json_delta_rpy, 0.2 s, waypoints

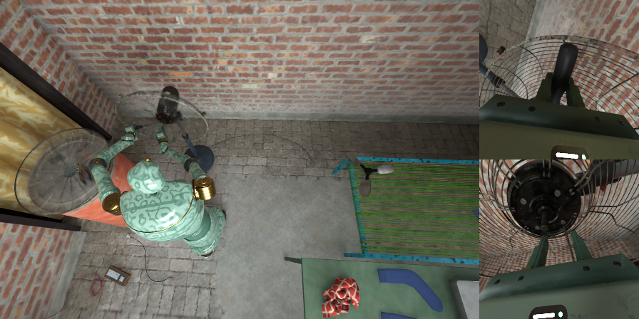R 687 87 1008, 99 10 3, 4 -3 -100, 44. L 739 297 976, 86 -1 -51, 51 9 86, 26. Base. Camera -298 -416 2359, 40 -3 -91, -17 -98 -4

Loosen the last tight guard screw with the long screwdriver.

{"right": {"position": {"x": 0.0, "y": -0.1, "z": 0.3}}, "left": {"position": {"x": 0.2, "y": -2.9, "z": -18.6}, "rotation": {"roll": -5.6, "pitch": 1.2, "yaw": 0.4}, "grip": 0.00}, "base": {"forward": -0.1, "left": 0.0, "turn_left": 0.0}}
